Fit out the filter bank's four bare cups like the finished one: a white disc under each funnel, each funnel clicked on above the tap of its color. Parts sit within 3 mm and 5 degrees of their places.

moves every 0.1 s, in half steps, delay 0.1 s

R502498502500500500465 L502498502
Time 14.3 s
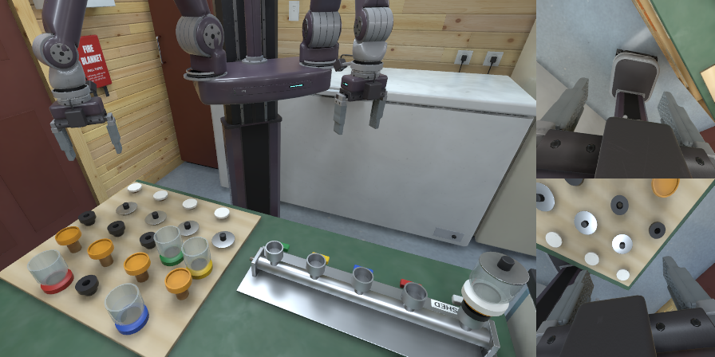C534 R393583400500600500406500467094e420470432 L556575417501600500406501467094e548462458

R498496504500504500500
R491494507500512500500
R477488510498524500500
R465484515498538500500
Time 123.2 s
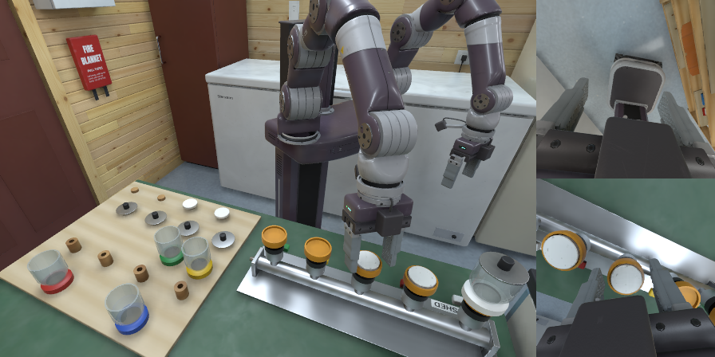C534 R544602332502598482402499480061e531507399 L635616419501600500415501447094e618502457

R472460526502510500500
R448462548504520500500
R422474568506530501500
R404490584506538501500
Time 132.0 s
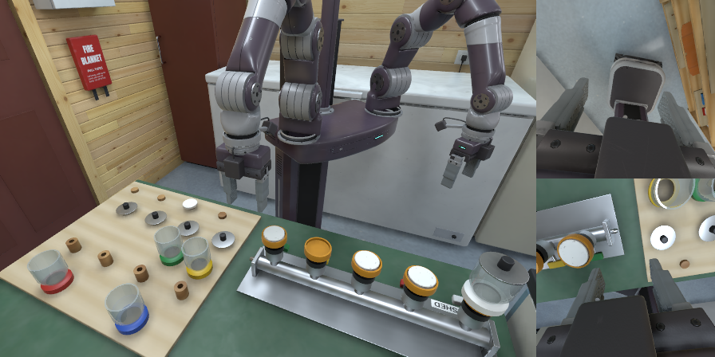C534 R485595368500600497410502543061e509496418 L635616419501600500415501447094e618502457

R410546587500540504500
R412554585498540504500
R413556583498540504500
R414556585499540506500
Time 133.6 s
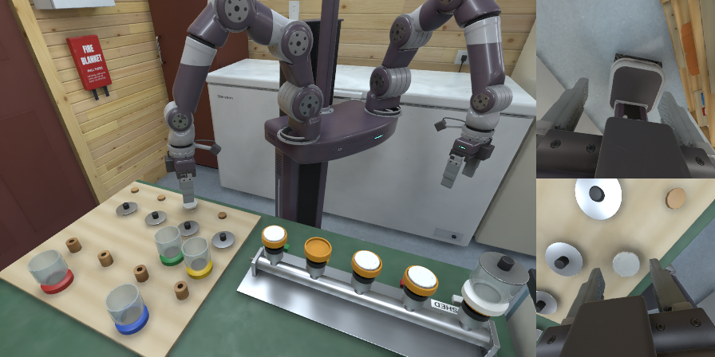C534 R439622412492600496461500592061e479507429 L634616419501600500415501447094e618502457

hold
hold
R504500500
hold
R502498502
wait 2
R500512500
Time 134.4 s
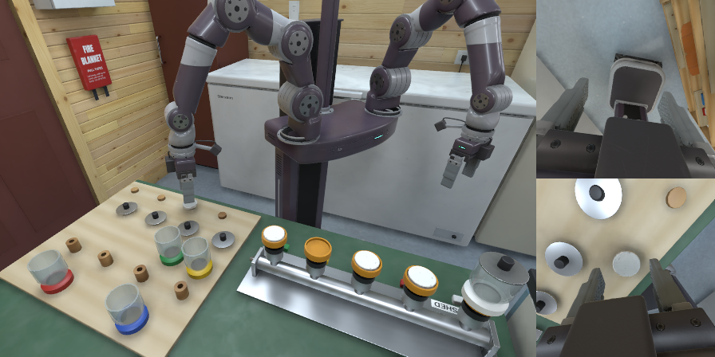C534 R439622412492600496461500592061e479507429 L635616419501600500415501447094e618502457

R500526500
R498534500
R498530500
R500518502
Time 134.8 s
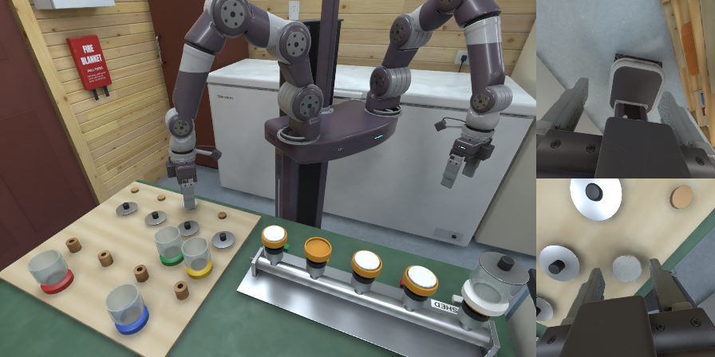C534 R438628411492600497461500592061e476512427 L634616419501600500415501447094e618502457

R502508502
hold
hold
R500496500500500500460
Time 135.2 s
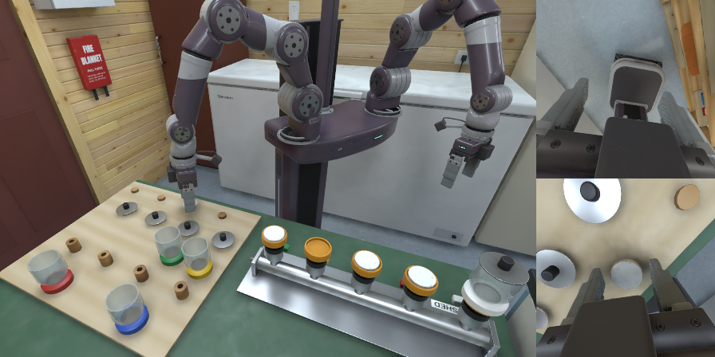C534 R438630411492600496461500592061e475513427 L635616419501600500415501447094e618502457

R500498502500500500460
R502498502500500500460
R502498502500500500490
R502498500500500502490
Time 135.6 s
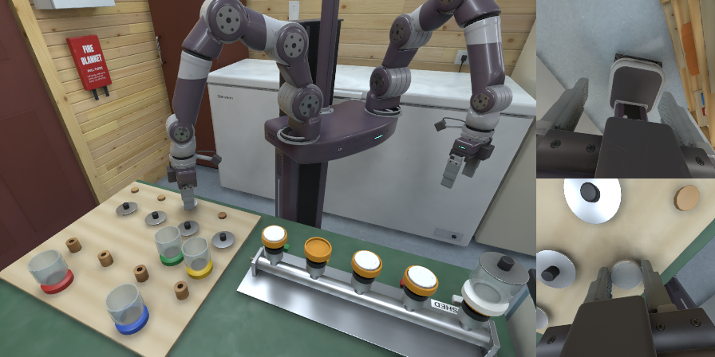C534 R438630411492600497461500592041e475513427 L634616419501600500415501447094e618502457

R500498500500500502490
hold
hold
R502498502
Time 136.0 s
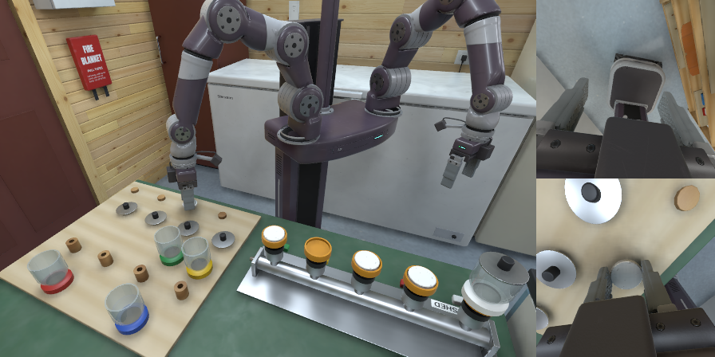C534 R438630411491600497461500592041e475513427 L634616419501600500415501447094e618502457

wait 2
R502482502
R506464497498498500500
R530444481500490498500
R554432460500480500500
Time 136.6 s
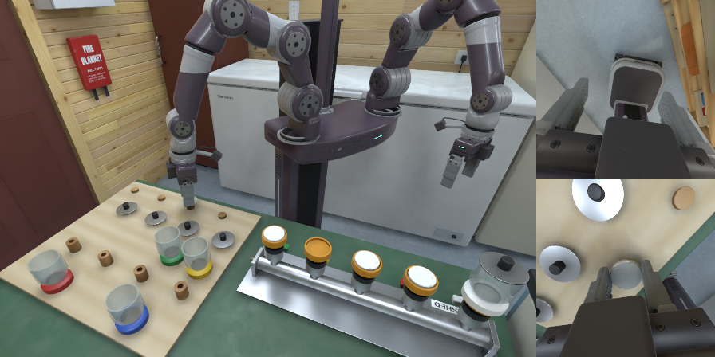C534 R439625410491600496460500591041e477510428 L634616419501600500415501447094e618502457

R577432440500468500500
R595440428500462498500
R603448421500460498500
R605452419498458498500
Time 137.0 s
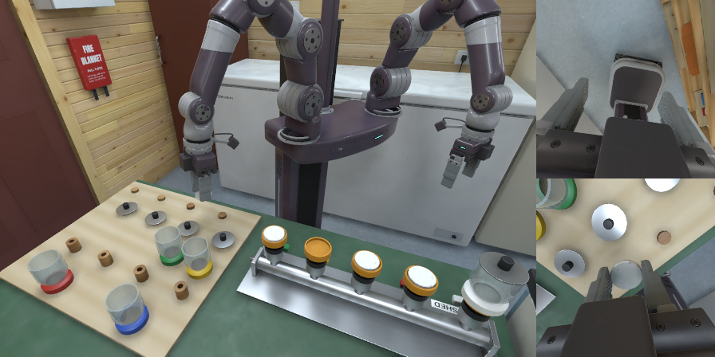C534 R456612397491599495440499580041e492500426 L635616419501600500415501447094e618502457

R605454421498458496500
R607454421498458496500
R607456419498458496500
R607460419500456498500
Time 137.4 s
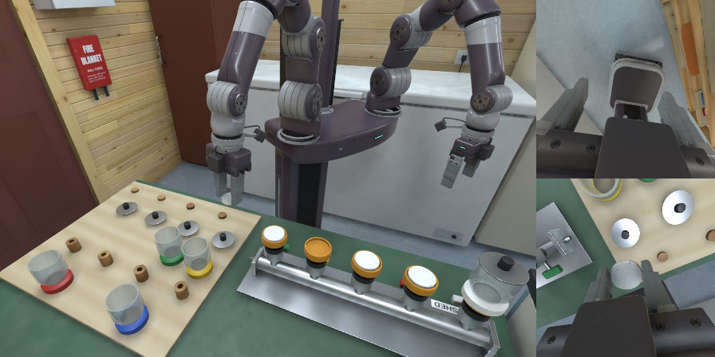C534 R478602380493600493419498558041e506495425 L635616419501600500415501447094e618502457

R608466417500456498500
R610476413498456496500
R610488413498456496500
R608496413498458498500
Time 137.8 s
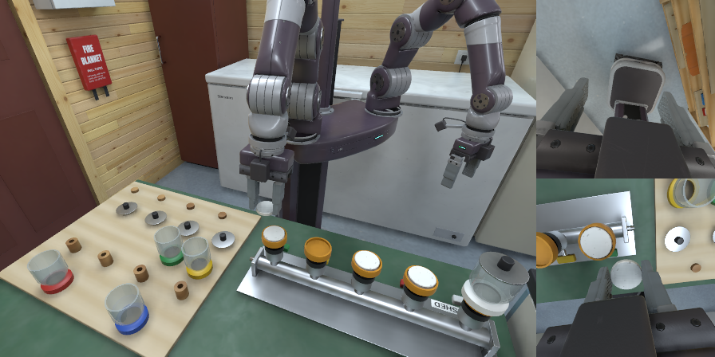C534 R503596359496600492403498526041e516496417 L635616419501600500415501447094e618502457

R601500418498460498500
R589504427498464498500
R565504449498474498500
R541502469498484498500
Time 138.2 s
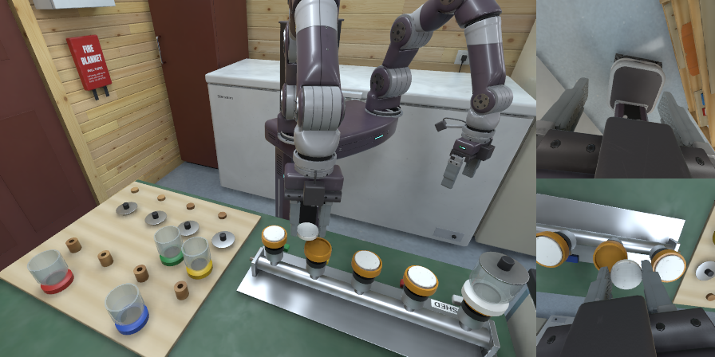C534 R521597344498600492400498502041e522500406 L635616419501600500415501447094e618502457

R519500488498492498500
hold
hold
hold
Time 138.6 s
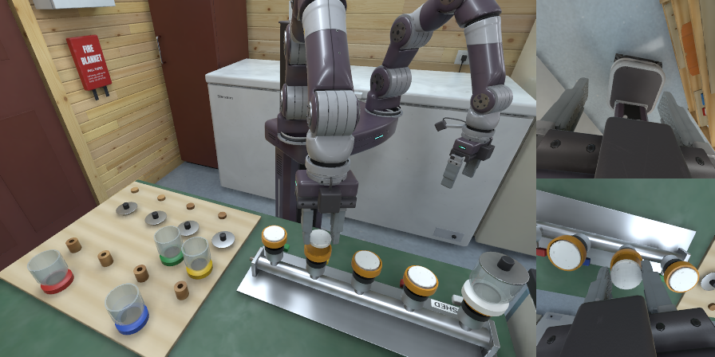C534 R523597342500600491400499498041e522501405 L635616419501600500415501447094e618502457

hold
hold
hold
R498498502
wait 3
R500508504
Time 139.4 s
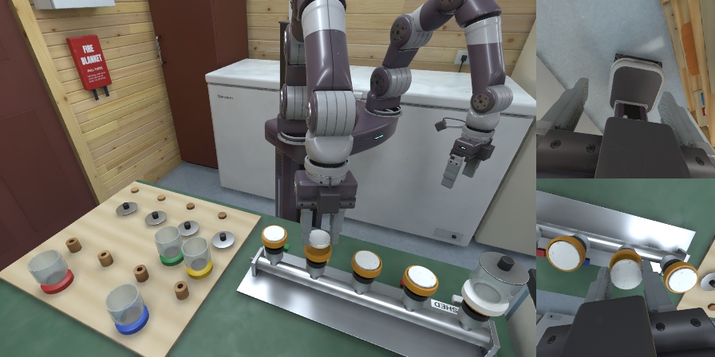C534 R523597342500600491400499498041e522501405 L635616419501600500415501447094e618502457

R500516504500500502500
R500518502
R502516502
R500512502
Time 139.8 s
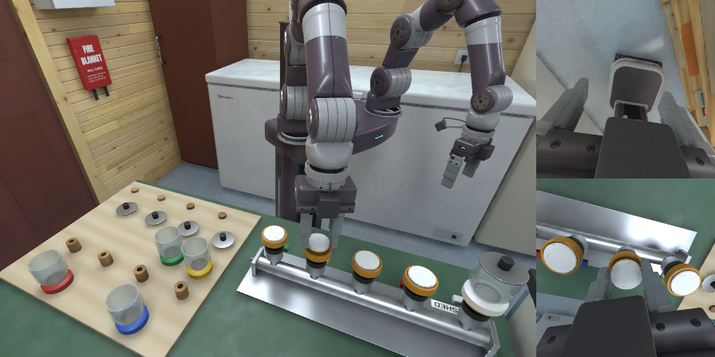C534 R523601342499600491400498498041e522503403 L635616419501600500415501447094e618502457

R500508504
hold
R500500502
hold
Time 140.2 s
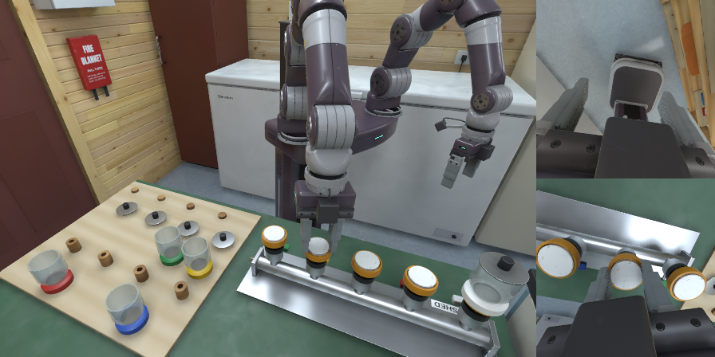C534 R523602342499600491400498498041e522503403 L635616419501600500415501447094e618502457

hold
hold
R500498502500500500520
hold
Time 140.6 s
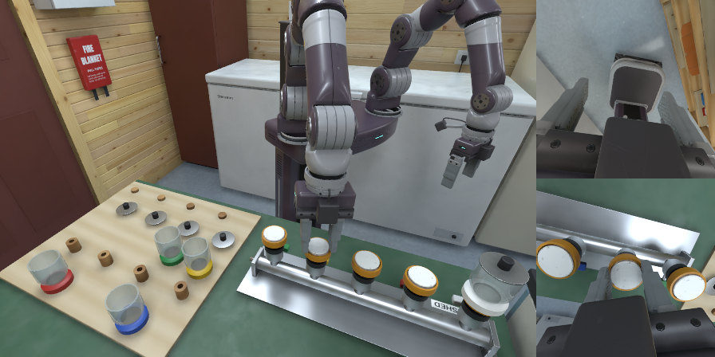C534 R523602342499600491400499498042e522503403 L635616419501600500415501447094e618502457

hold
hold
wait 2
R498482504
R490466505500504500516
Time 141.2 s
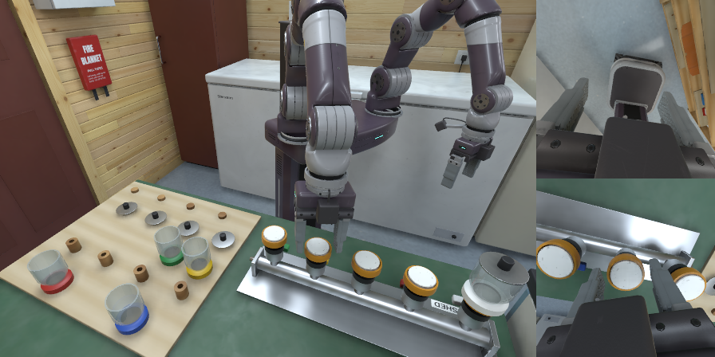C534 R523602342499600491400499498061e522503402 L635616419501600500415501447094e618502457

R459456514498518500500
R426456524496534500500
R393468531496546500500
R372488535496554502500
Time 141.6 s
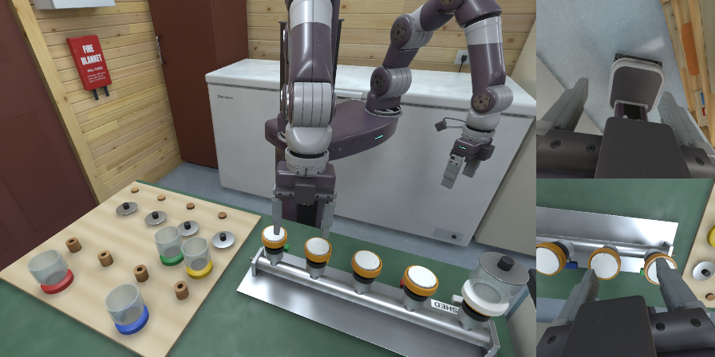C534 R512594345498599489401499515077e519499408 L635616419501600500415501447094e618502457

R364510538496558502500
R366526541498558502500
R368536539498558504500
R368544539496558504500
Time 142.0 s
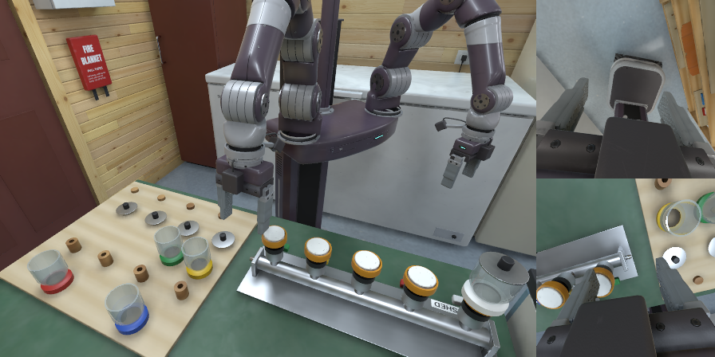C534 R481598354493599489419500558077e506499412 L635616419501600500415501447094e618502457

R368548539496558504500
R370546539497556506500
R380542536499552506500
R395536531497546506500
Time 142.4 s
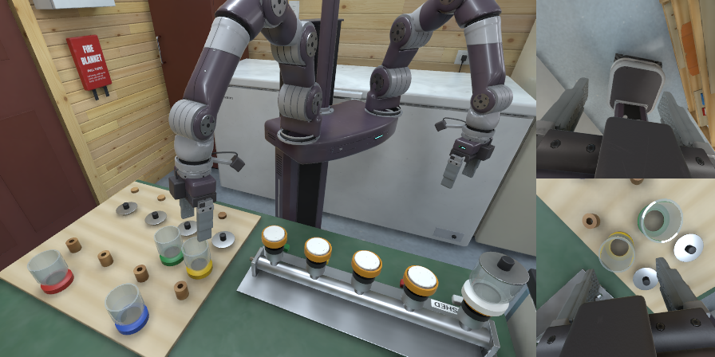C534 R457607361488599491444501583077e496504410 L635616419501600500415501447094e618502457

R424524523498532504500
R452512516500520504500
R479502508
R494500503
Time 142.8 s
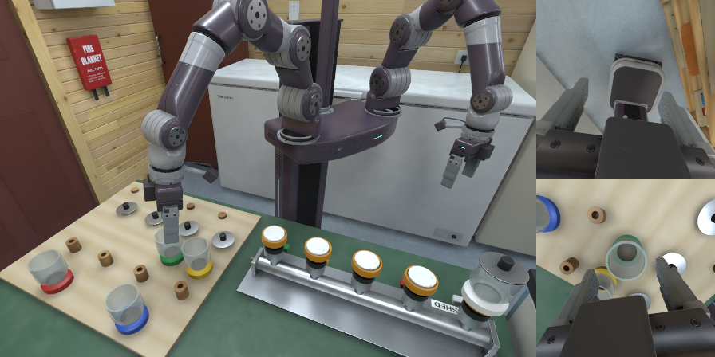C534 R442612365484599493463500593077e487509408 L635616419501600500415501447094e618502457

hold
hold
R498510500
R498522500
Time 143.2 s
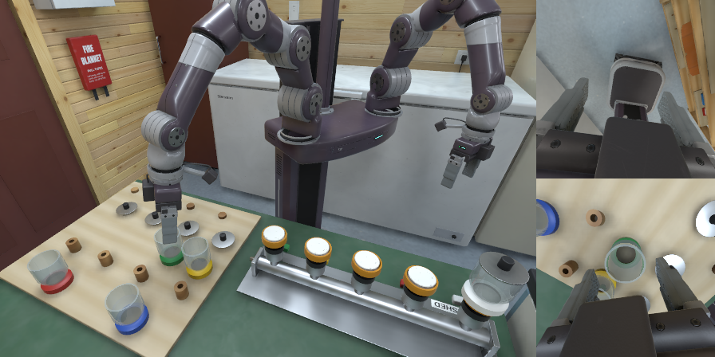C534 R442613365484598493463500593077e486510408 L635616419501600500415501447094e618502457

R496532500
R494536499
R494534499
R496528500
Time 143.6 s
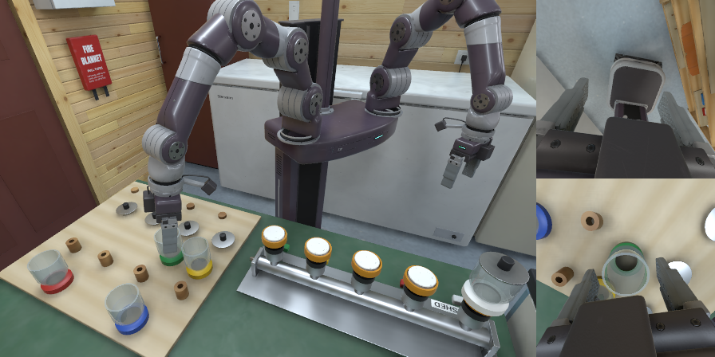C534 R441620364484598494463500593077e483515405 L635616419501600500415501447094e618502457

R498516502
R500506502
R500500502
hold
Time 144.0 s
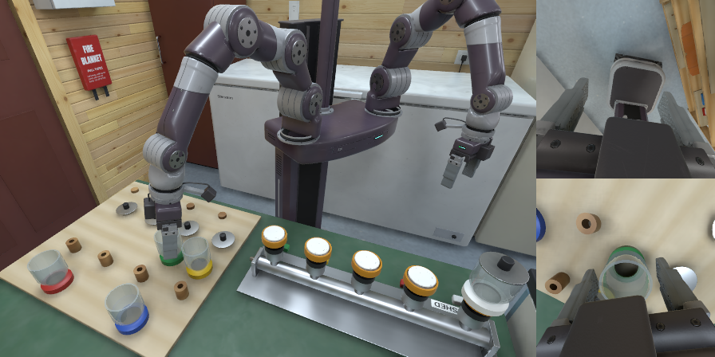C534 R440623364484598494463500593077e483517404 L635616419501600500415501447094e618502457

R500498502500502500460
R500498502500502500460
R502498502498500500460
R502498502498498500490
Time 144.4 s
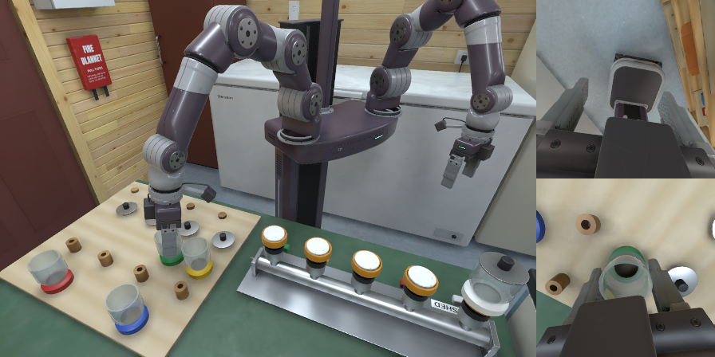C534 R440623364484598494464500593058e482517404 L635616419501600500415501447094e618502457

R502498502500500500490
R500500502500500500490
R500498502500500500500
hold
hold
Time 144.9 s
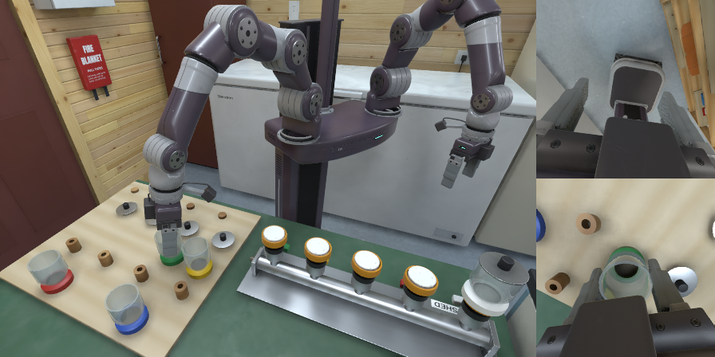C534 R440623364484598493463500593058e482517404 L635616419501600500415501447094e618502457

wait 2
R502482502
R502462502
R504426502500494500500
R510400503500488500500
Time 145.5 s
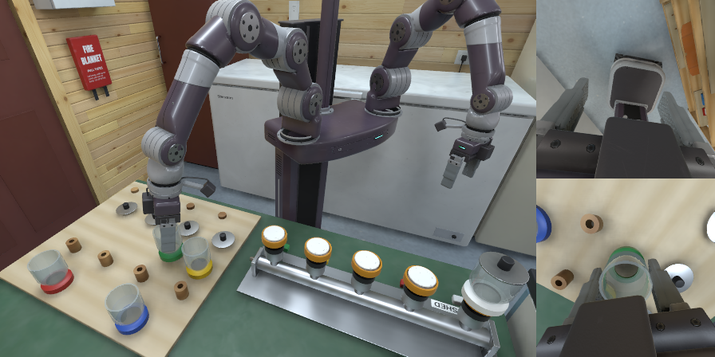C534 R441615364484598493462500592058e485512407 L635616419501600500415501447094e618502457

R524390504500482500500
R544398502502474498500
R577422495502462498500
R606446487500452500500
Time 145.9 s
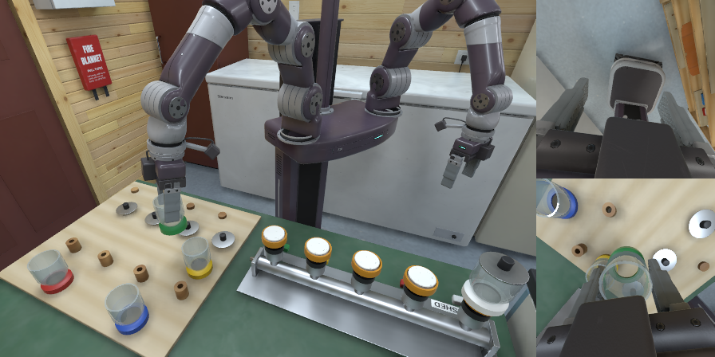C534 R447596364484598491449500586058e492503413 L635616419501600500415501447094e618502457

R626462479500446500500
R635468472500442498500
R639472470500440498500
R637478470500440498500
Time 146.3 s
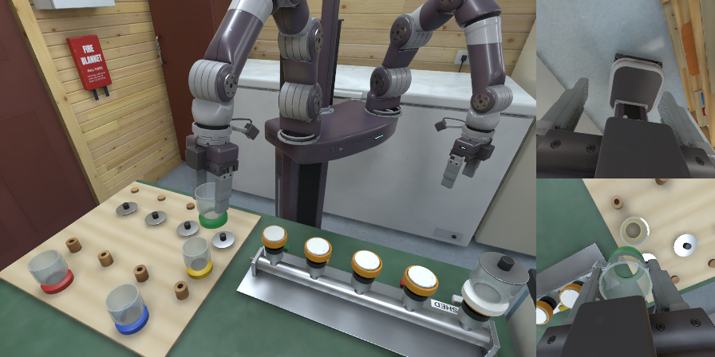C534 R474589359488598485419499559058e506496419 L635616419501600500415501447094e618502457

R627486471500444496500
R609492475500452496500
R578498485500466498500
R547500492500480498500
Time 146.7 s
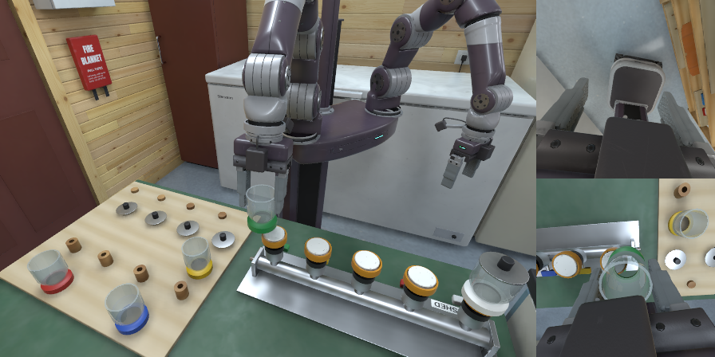C534 R498586353495598483403499526058e514494420 L635616419501600500415501447094e618502457

R520500498500490498500
hold
hold
R500508504
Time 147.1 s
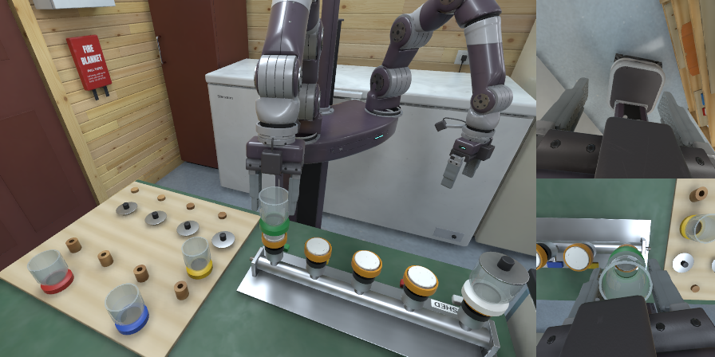C534 R502587352496598483402500519058e516494419 L635616419501600500415501447094e618502457

R500518504
R500522504
R500520502
R502518502
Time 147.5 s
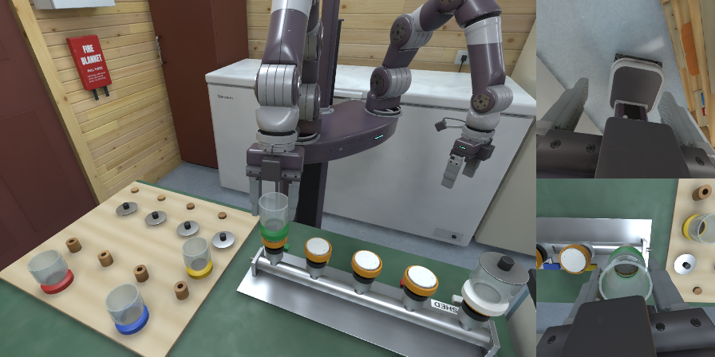C534 R502591352496598483402500520058e515495418 L635616419501600500415501447094e618502457

R502514502
R500510504
R500506504
R500502502
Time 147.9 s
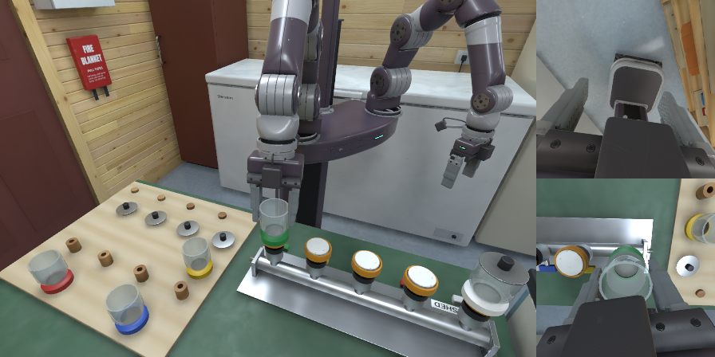C534 R502594352496598483402500519058e515496416 L635616419501600500415501447094e618502457

hold
hold
R500508502
R500514502
R500520504
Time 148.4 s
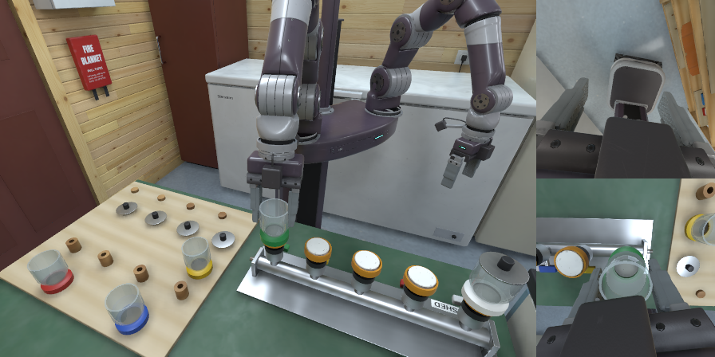C534 R502594351496598482402500519058e515496416 L635616419501600500415501447094e618502457

R500526504
R499528506
R499526506
R499522506
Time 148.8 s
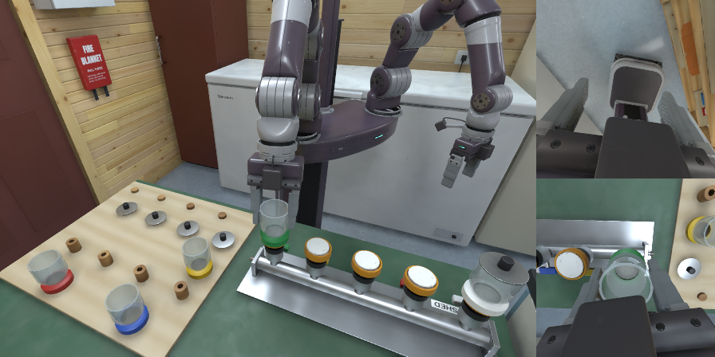C534 R502595351496598481402500519057e515496416 L635616420501600500415500447094e618502457

R499516506
R499504506
R499494508
R499484506
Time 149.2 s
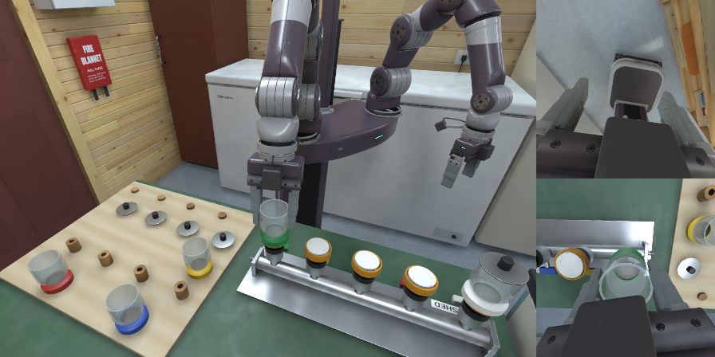C534 R502595351496598482402500520057e515496416 L635616419501600500415501447094e618502457

R500476504
R500480504
R500486504
hold
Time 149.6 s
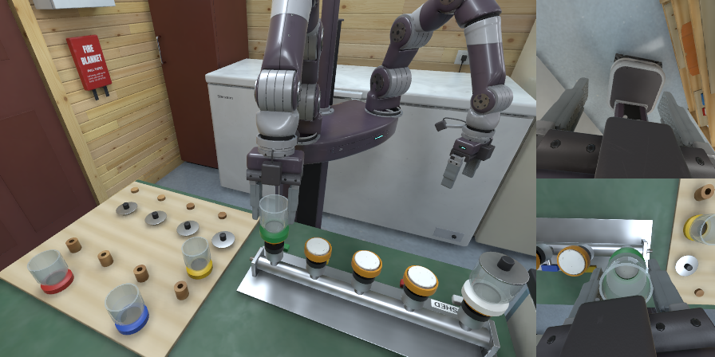C534 R502592351497598482402500519057e515495417 L635616419501600500415501447094e618502457

hold
hold
R500506502
R500516502
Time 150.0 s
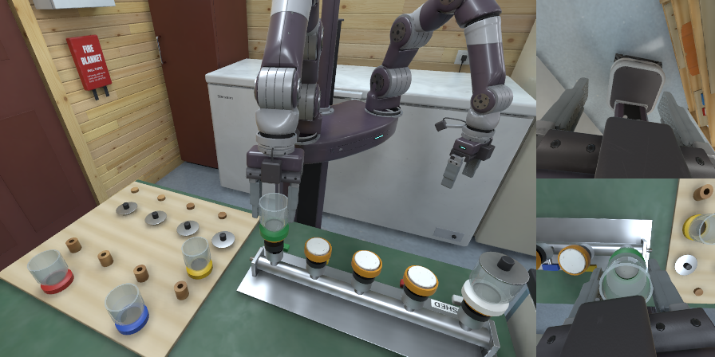C534 R502591352497598483402500520057e515495418 L635616419501600500415501447094e618502457

R500516502
R502512502
hold
R500500502
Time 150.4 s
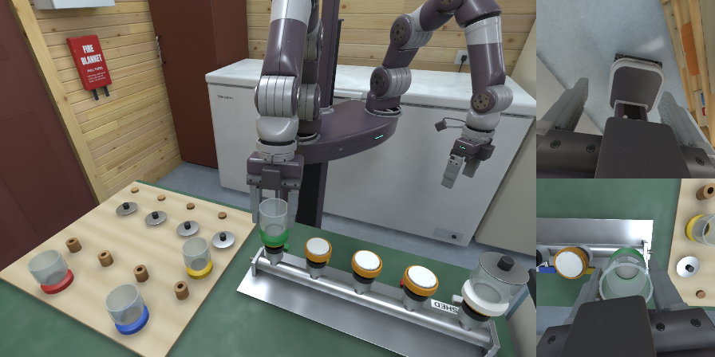C534 R502595351496598483402500520057e515496416 L635616419501600500415501447094e618502457

hold
hold
R500498502498500500513
hold
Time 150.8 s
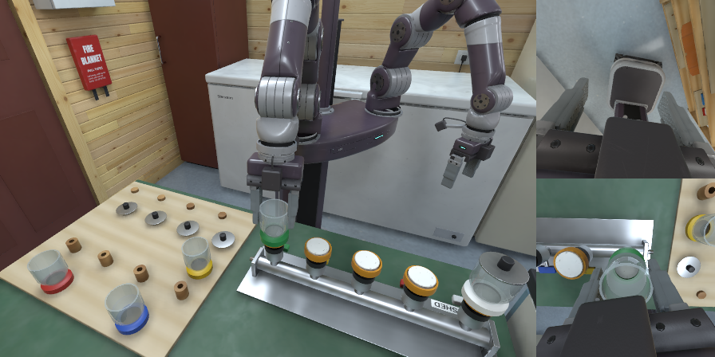C534 R502595351497598483402500519057e515496416 L635616419501600500415501447094e618502457

hold
hold
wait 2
R500486502
R500470502
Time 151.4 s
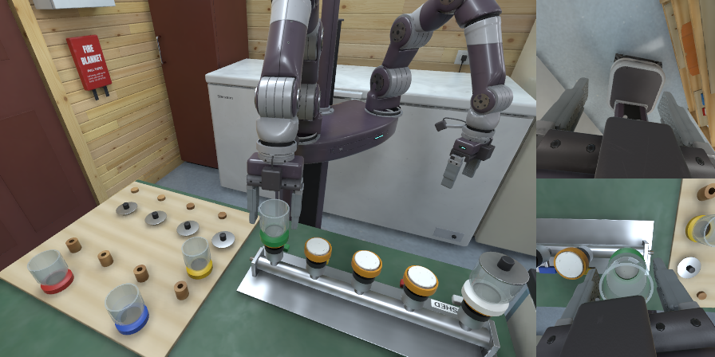C534 R502595351497598482402500519070e515496416 L635616419501600500415501447094e618502457

R500448504
R494436503500502500500
R473440506500508500500
R447454507502514500507
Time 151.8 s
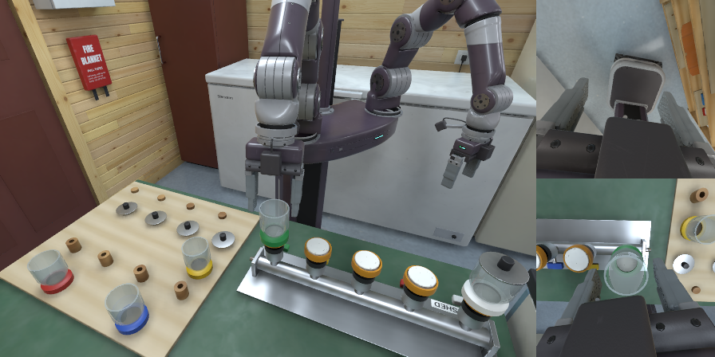C534 R502585351497598482402500520070e516494420 L635616419501600500415501447094e618502457

R413478511502520500500
R390506515500526500500
R388540516500528500500
R400566515500528502500
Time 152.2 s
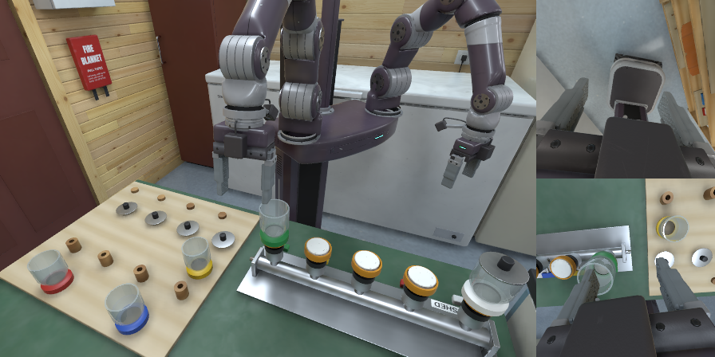C534 R482581354495598483407501536077e508494419 L635616419501600500415501447094e618502457

R417590513500524502500
R431600512500522502500
R445596509500518502500
R457584508500514502500
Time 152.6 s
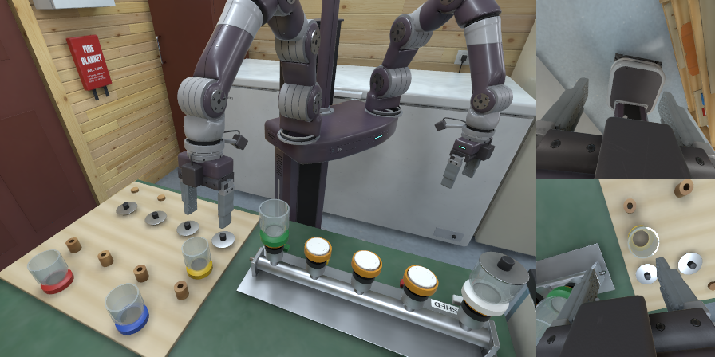C534 R466601356492599485414501551077e498503410 L635616419501600500415501447094e618502457

R471558508500510502500
R483532507
R494512505498502502500
hold
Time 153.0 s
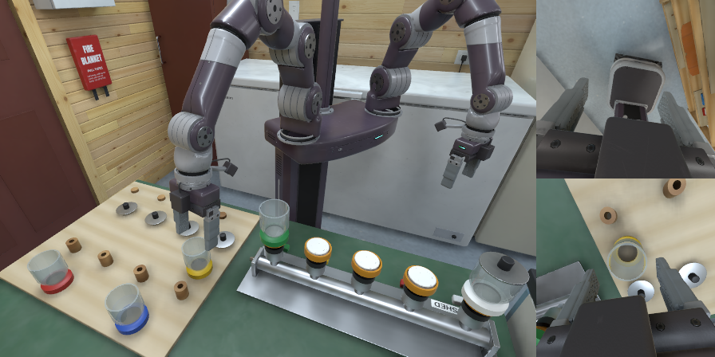C534 R460612357491599486417501556077e494507407 L635616419501600500415501447094e618502457

hold
hold
R500510500
R498522498
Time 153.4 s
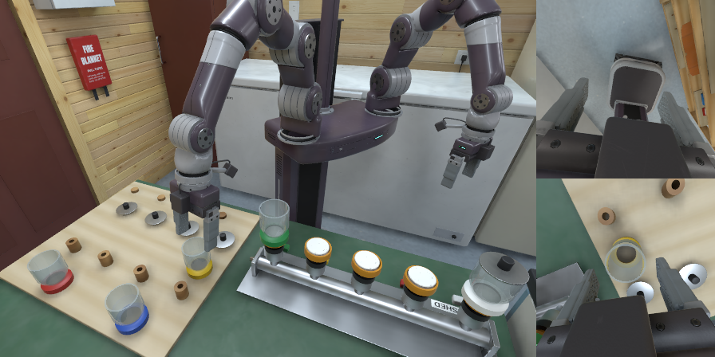C534 R460612357491598485417501556077e493508407 L635616419501600500415501447094e618502457

R496532496500500502500
R496536496
R498534496
R498526500
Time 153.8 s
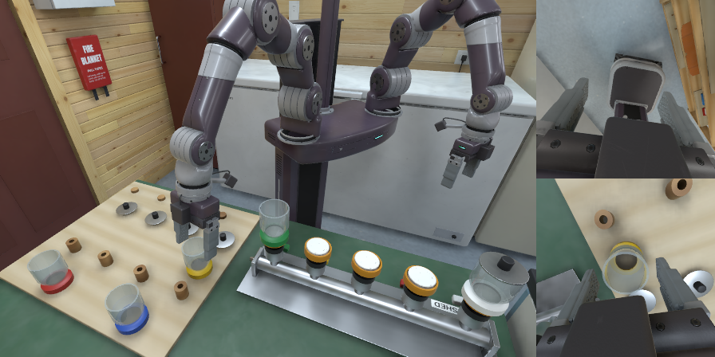C534 R459618356490598485417500556077e492511404 L635616419501600500415501447094e618502457

R498516500
hold
R500500502
hold
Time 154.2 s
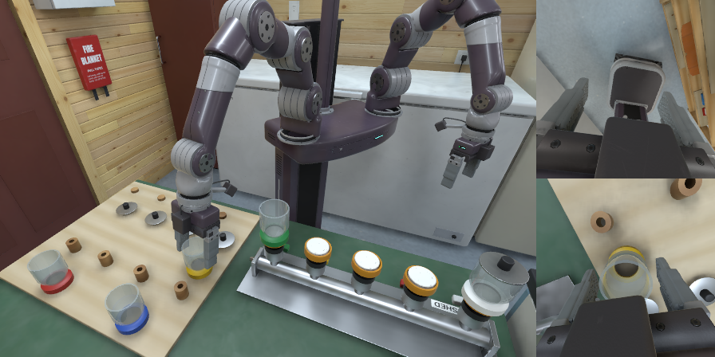C534 R459623355490598485417500556077e490514402 L635616419501600500415501447094e618502457

R502498502500500500460
R502498502500500500460
R500498502500500500460
R500498502500500500490
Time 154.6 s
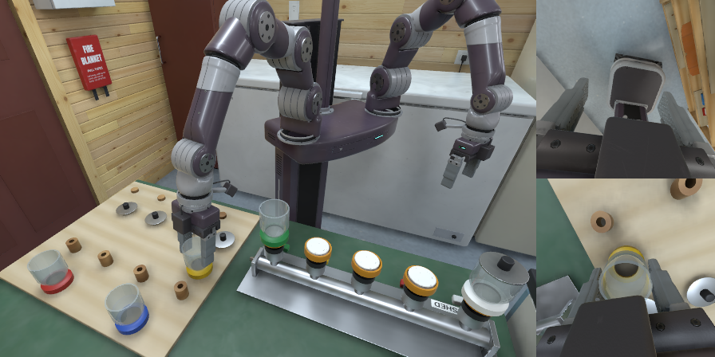C534 R459623355490598486417500556058e490514401 L635616419501600500415501447094e618502457

R500498502500500500490
R500498502500500500490
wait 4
R502482502
R502460502
R504426502500496500500
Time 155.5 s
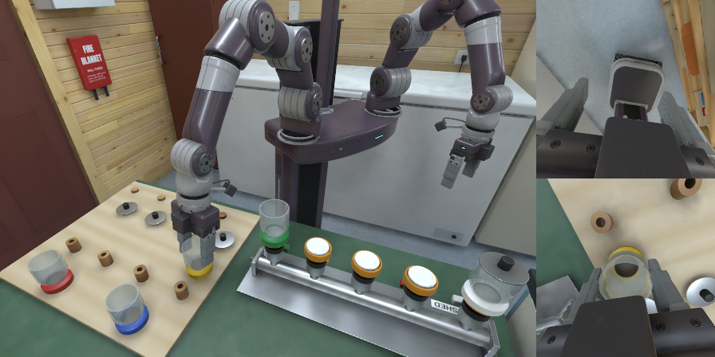C534 R459622355490598486417500556058e491514402 L635616419501600500415501447094e618502457

R508398501500492500500
R520376500500490500500
R534368499500486498500
R554370499500482498500
